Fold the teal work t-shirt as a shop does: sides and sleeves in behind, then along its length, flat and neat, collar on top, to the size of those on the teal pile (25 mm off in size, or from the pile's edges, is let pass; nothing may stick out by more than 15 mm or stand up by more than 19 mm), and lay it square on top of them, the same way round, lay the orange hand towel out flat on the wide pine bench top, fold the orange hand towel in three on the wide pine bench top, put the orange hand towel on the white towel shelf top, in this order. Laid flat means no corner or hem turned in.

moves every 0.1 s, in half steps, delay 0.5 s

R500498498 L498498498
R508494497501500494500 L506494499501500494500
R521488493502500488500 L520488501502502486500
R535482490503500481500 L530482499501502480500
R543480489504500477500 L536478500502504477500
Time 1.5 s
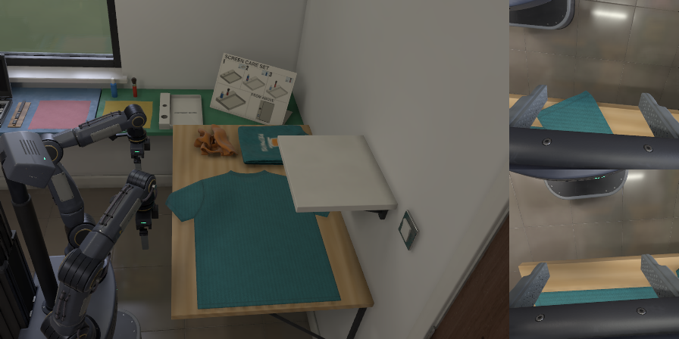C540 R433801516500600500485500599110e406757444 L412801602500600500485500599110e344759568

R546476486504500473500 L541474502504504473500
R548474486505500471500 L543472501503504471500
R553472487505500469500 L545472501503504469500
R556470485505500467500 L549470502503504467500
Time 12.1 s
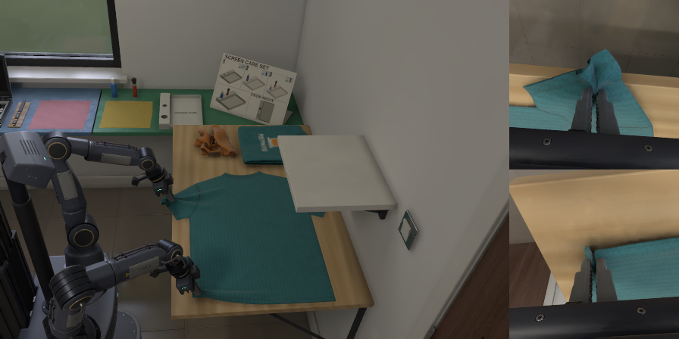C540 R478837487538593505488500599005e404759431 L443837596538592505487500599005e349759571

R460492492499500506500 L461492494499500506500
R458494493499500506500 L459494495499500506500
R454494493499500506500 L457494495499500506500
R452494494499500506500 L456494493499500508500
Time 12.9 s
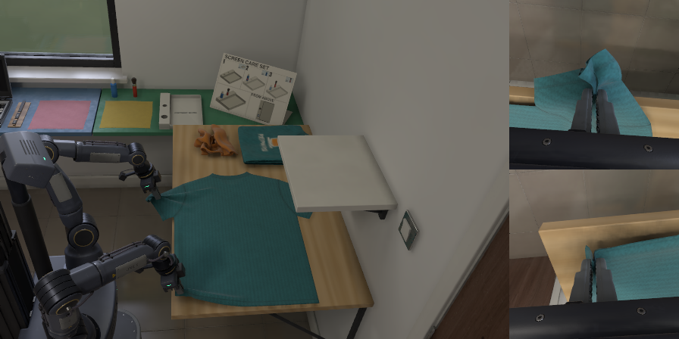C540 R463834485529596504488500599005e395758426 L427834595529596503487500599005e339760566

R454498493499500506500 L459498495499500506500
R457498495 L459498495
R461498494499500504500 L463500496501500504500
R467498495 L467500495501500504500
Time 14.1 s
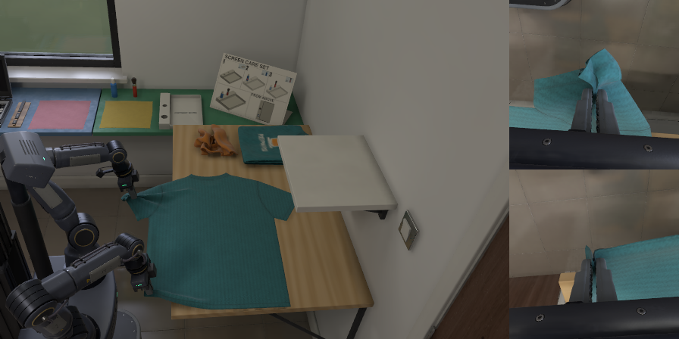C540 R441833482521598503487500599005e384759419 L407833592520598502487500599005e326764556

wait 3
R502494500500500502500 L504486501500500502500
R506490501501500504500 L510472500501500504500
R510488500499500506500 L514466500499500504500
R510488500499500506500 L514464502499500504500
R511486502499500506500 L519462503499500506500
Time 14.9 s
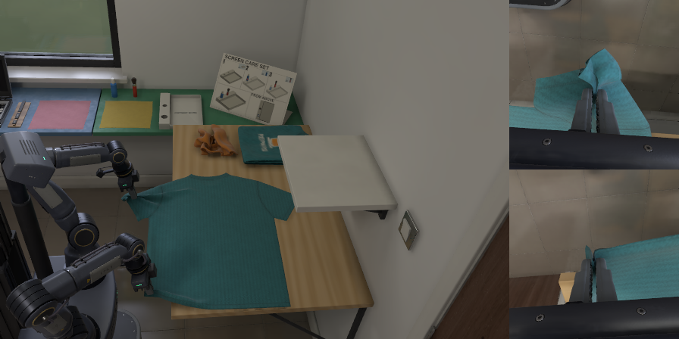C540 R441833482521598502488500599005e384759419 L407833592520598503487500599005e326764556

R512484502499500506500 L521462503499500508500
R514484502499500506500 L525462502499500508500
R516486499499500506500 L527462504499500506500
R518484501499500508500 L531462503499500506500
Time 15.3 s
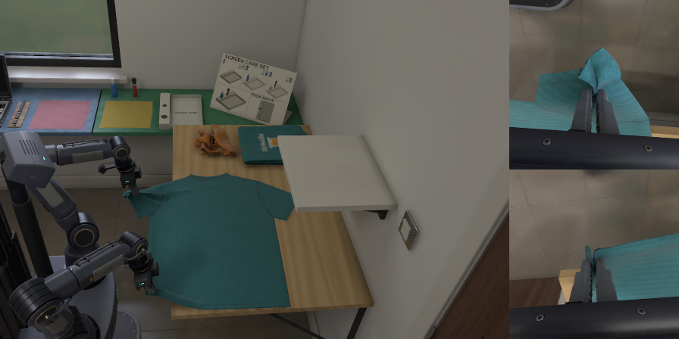C540 R443830483517599502488500599005e386759420 L409826592517598502487500599005e329763558

R518484501499500508500 L533464503499500508500
R521484503499500506500 L535464504499502508500
R521484503499500506500 L539464506499500508500
R523486502499500508500 L543466505499500508500
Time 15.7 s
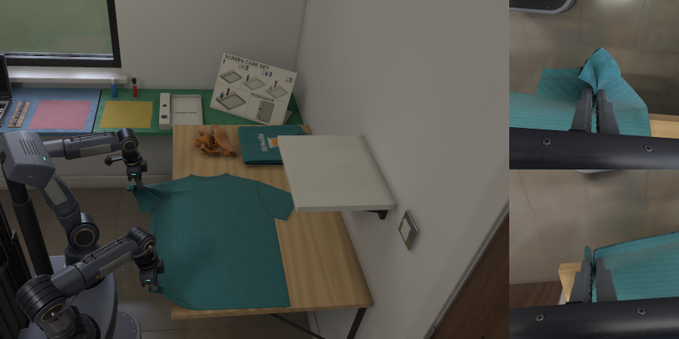C540 R446827483512599501487500599005e389758423 L415817593512599502487500599005e336760563

R525488502499500508500 L547470505499500508500
R525490502499500508500 L548476506499500508500
R523490502499500508500 L546482507499500508500
R523494502497500509500 L547486505499500508500
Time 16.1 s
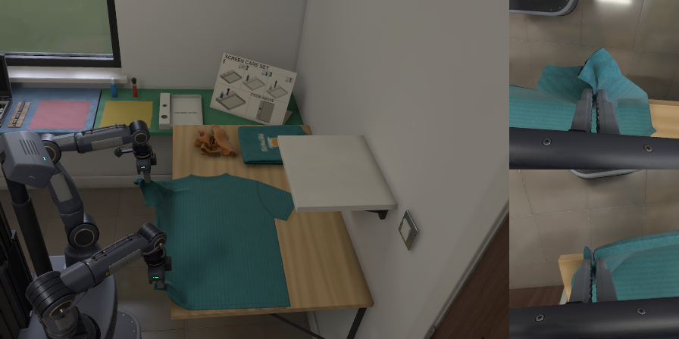C540 R451823484506600501487500599005e394758426 L423810594505600501487500599005e346759569

R521496503498500511500 L547486505499500508500
R520496501500500510500 L545488505497500509500
R520496501499500508500 L543492505499500508500
R519496503499500506500 L541494505499500508500
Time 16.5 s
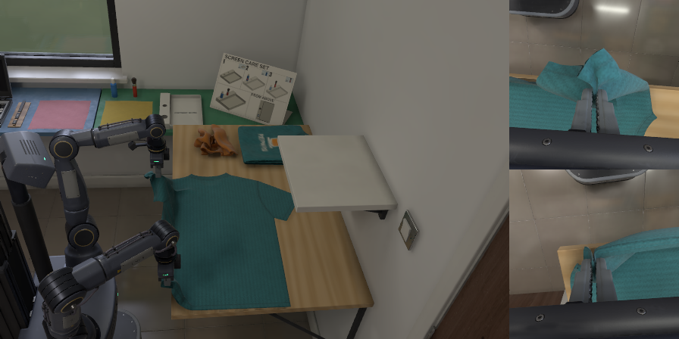C540 R456821484499600500487500599005e401758430 L434804596499600500487500599005e360758576

R516496501499500506500 L541494503499500506500
R516498501499500506500 L539496504499500506500
R514498500499500506500 L533496503499500506500
R508498501 L518498501
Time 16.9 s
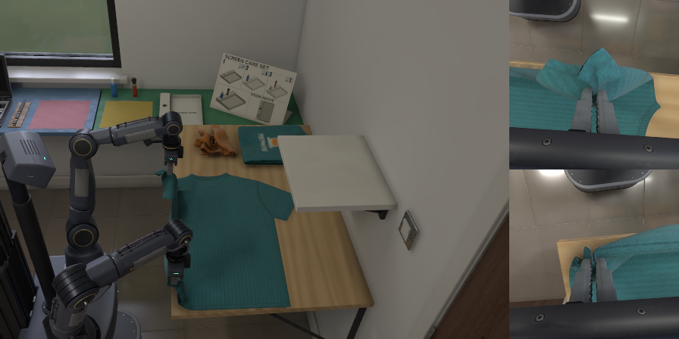C540 R461821485492600499487500599005e407759434 L444802597492600499487500599005e375761581

hold
L498498498
hold
R500500498
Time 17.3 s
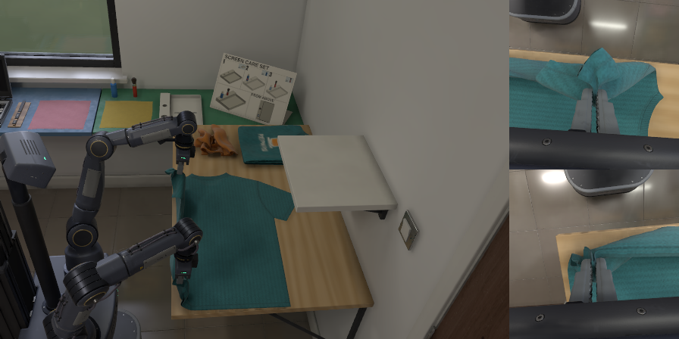C540 R465820486487599498487500599005e413761437 L453801598486599498487500599005e387764584

hold
R495500497 L496498499 B501500500
R493498497 L493498497 B502501500
R493498497 L491498497 B503501500
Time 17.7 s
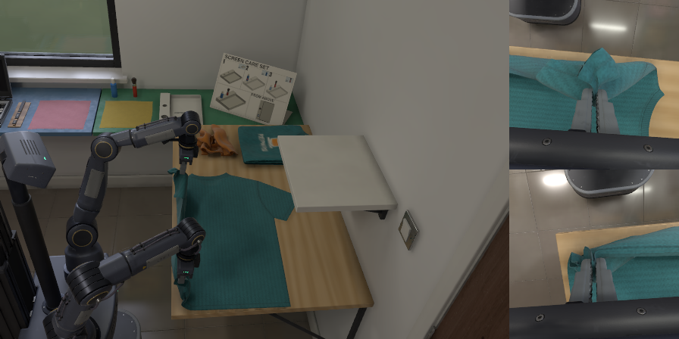C540 R466820486486599498487500599005e413761437 L454801598486599498487500599005e388765584

R489498496 L489498496 B505501500
R487498492 L487498494 B506502500
R487500492 L487498492 B507502500
R483500493 L481498493 B508502500
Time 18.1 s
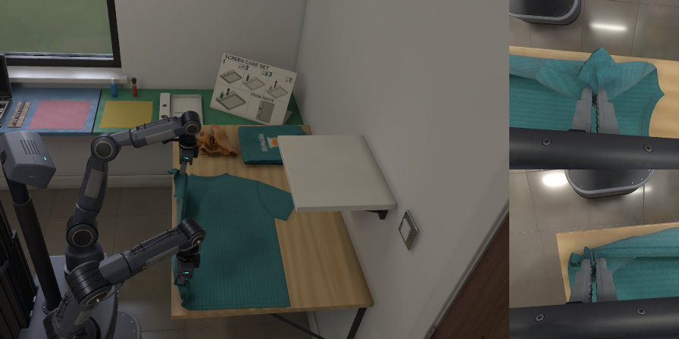C540 R466820485487599498487500599005e413761437 L454801598486599498487500599005e388764584

R480500491 L480498491 B509502500
R478498491 L478498491 B510503500
R476498490 L478498489 B511504500
R476498490 L476498488 B512504500
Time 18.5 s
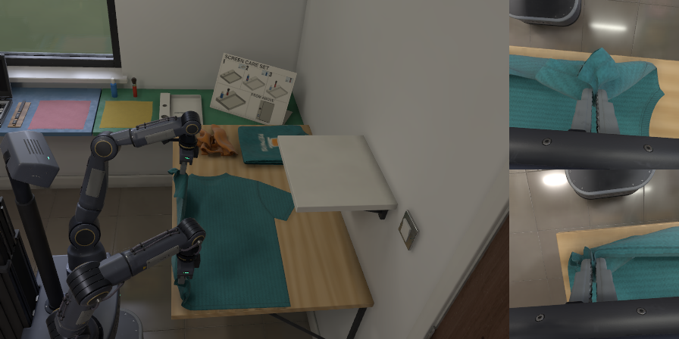C540 R466820486487599498487500599005e413760436 L454801598486599498487500599005e388764585

R474498488 L474498488 B513503501
R474498488 L474498488 B513503501
R471498486 L471498486 B514504500
R469500487 L469498485 B515505500
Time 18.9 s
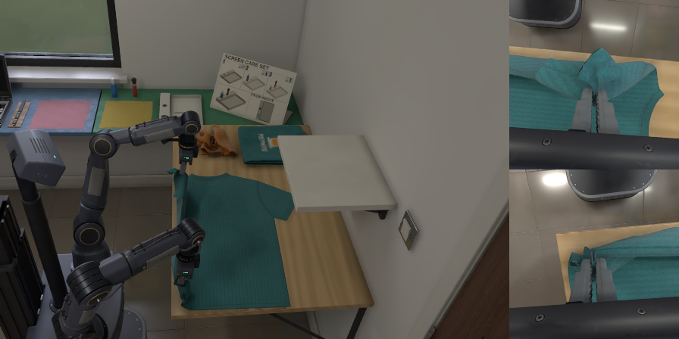C540 R465820486487599498487500599005e414759436 L454801598486599498487500599005e387762586

R469500487 L469498487 B516505500
R467498485 L467498485 B516504500
R469498485 L469500487 B515504500
R467498485 L467498485 B516504500
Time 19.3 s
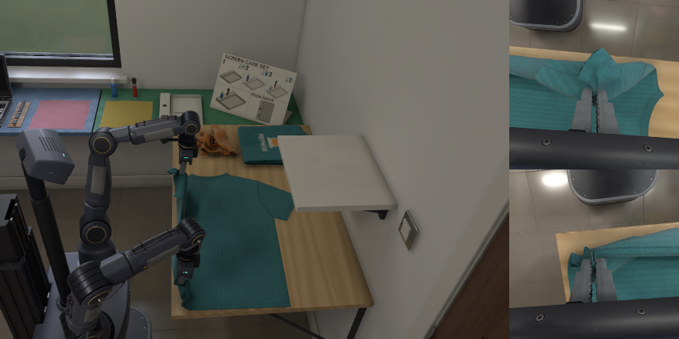C540 R465820486487599498487500599005e414758435 L453801598486599498487500599005e386760586

R468498487 L467498485 B516505500
R469500485 L469498485 B516505500
R467500485 L467498485 B516505500
R469498487 L469498487 B515504501
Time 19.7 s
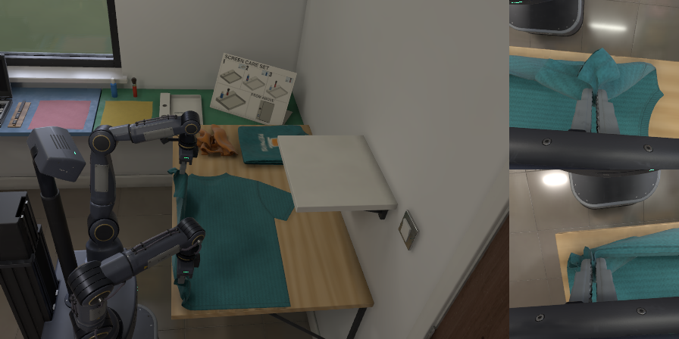C540 R465820485487599498487500599005e415758434 L453801598486599498487500599005e386759587

R469498485 L467498485 B516504501
R471500486500500502500 L469498487 B515504500
R472500488 L474498488 B514504500
R469498487 L471498486 B514504500
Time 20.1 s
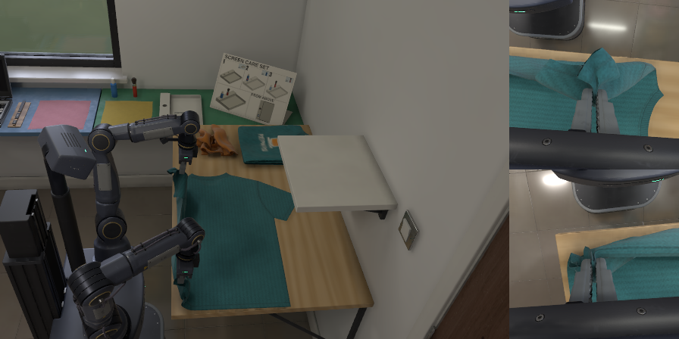C540 R465820486487599498487500599005e415758434 L453801598486599498487500599005e386759588

R474498488 L474498488 B513504500
R478500489 L476498490 B512503500
R478498489 L476498490 B511503500
R478498489 L478500489 B511503500
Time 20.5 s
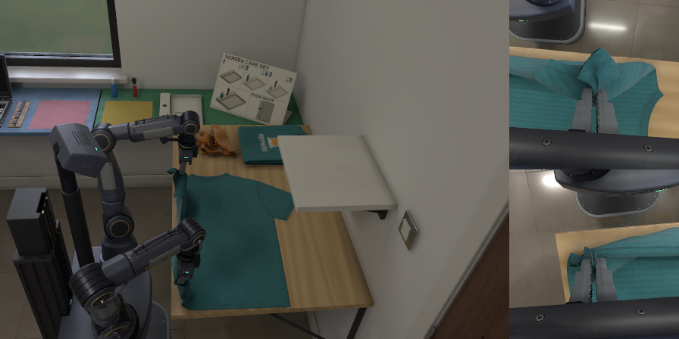C540 R465820486486599498487500599005e416759434 L453801598486599498487500599005e385758589

R481500493 L481500493 B510503500
R483500493 L485498492 B509502500
R485500492 L487498492 B507502500
R487498494 L487498494 B506502501
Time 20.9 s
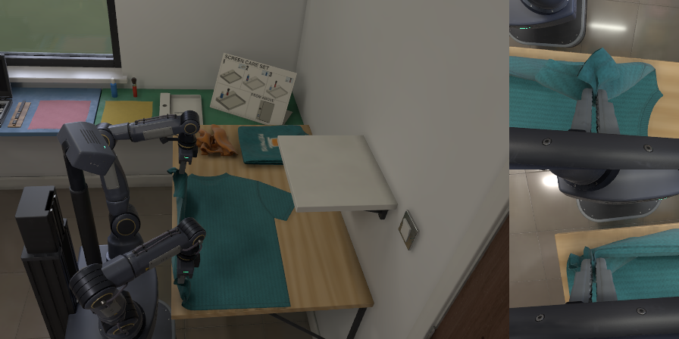C540 R465820486486599498487500599005e416760434 L453801598486599498487500599005e385759589

R489498496 L489500496 B505502500
R493500497 L491500497 B504501500
R495500497
L496498499
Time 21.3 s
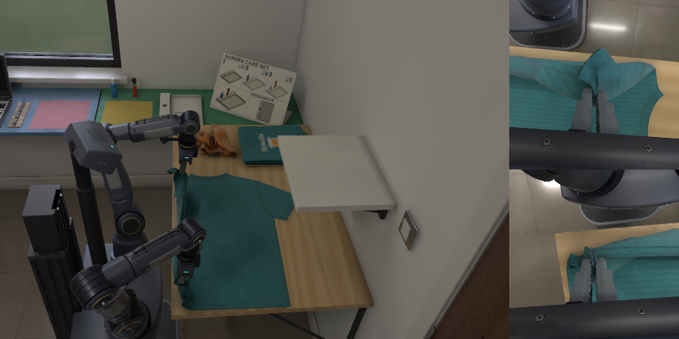C540 R465820486486599498487500599005e417761433 L453801598486599498487500599005e386759589

hold
hold
hold
hold
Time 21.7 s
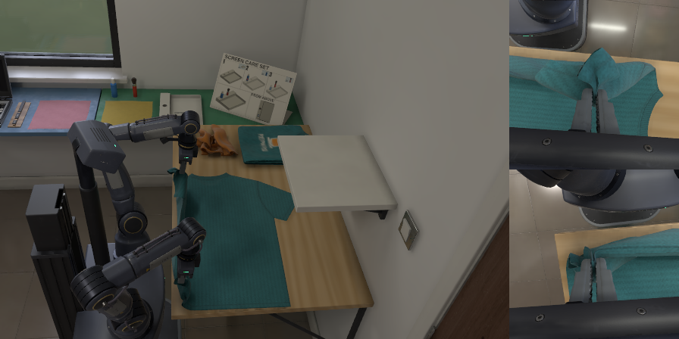C540 R466820486486599498487500599005e417761433 L453801599486599498487500599005e386760589

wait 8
Re500488500 L498500500e498488498
R498502500e500478500 Le495478497
Re500472502 Le495474497
Re500470502 L500502498e496472499
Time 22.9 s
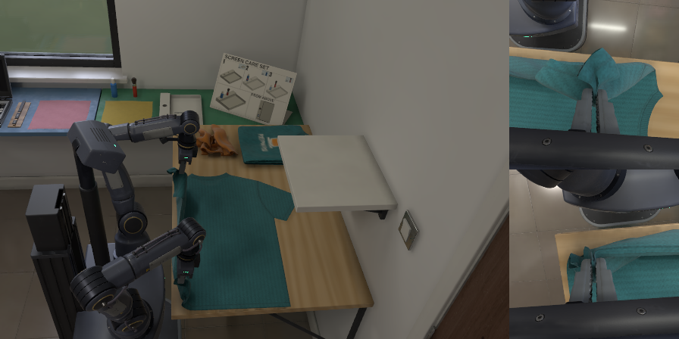C540 R465820486486599498487500599005e417761433 L453801598486599498487500599005e385760589

Re502464502 Le495466497
Re504460501 Le495462497
Re505458503 Le495460497
Re507458503 Le498460498
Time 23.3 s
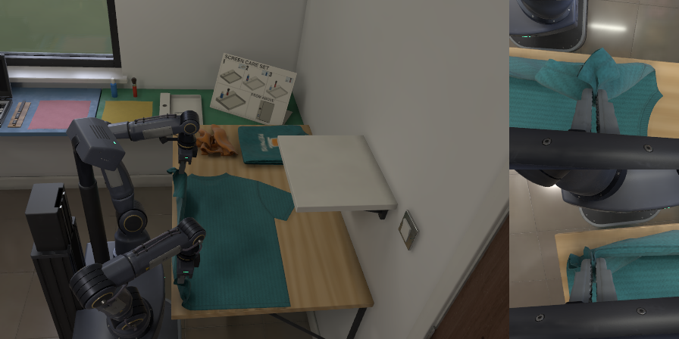C540 R465820486486599498487500599005e417757434 L453801598486599498487500599005e385756589

Re507458505 Le498460498
Re507458505 Le500462498
R500498498e509462505 L498498500e500464500
Re509468503 Le500468500
